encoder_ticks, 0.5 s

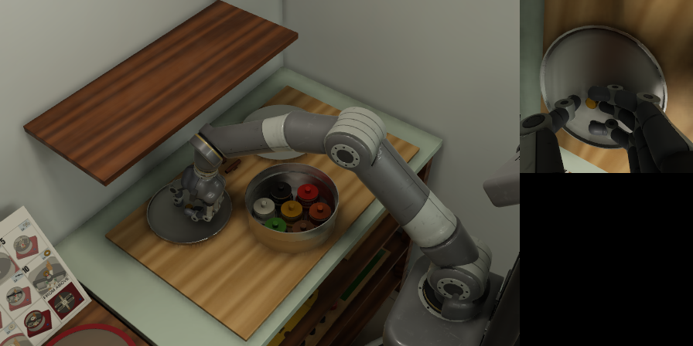R joints -6 36 -4 85 -8 52 159, 743 38 32, 24 3 -97, -96 -12 -25, 32, tips 0 -57 176, 30 -17 152, 0 -2 169, -30 -17 151. Torso joints 615. Base. Camera 4 872 1321, 37 -58 -73, -86 -50 -4
1982,2458,1998,3019,1951,2639,3853,32,0,-57,176,30,-17,152,0,-2,169,-30,-17,151,615,0,0,2048

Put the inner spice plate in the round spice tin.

1982,2460,1998,3020,1953,2636,3854,24,0,-44,176,30,-16,152,0,-2,169,-30,-17,151,615,0,0,2048
